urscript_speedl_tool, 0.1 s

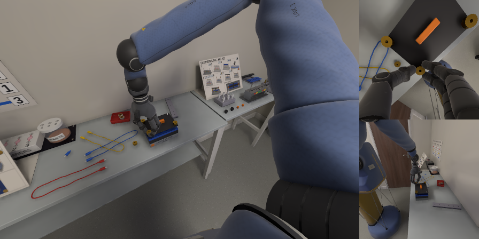R -156 473 451, 0 100 0, 93 0 -36, 13, tips 0 -19 176, 15 15 177, -15 18 178. Base. Camera 592, 0 66 75, 100 0 0

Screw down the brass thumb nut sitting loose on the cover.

speedl(in_tool([0.000, 0.000, 0.000, 0.00, -0.01, 1.82]), a=5)
rq_move(255)
set_thumb([0.000, 0.000, 0.000])
set_index([0.000, 0.000, 0.000])
set_middle([0.000, 0.000, 0.000])
set_base([0.000, 0.000, 0.00])
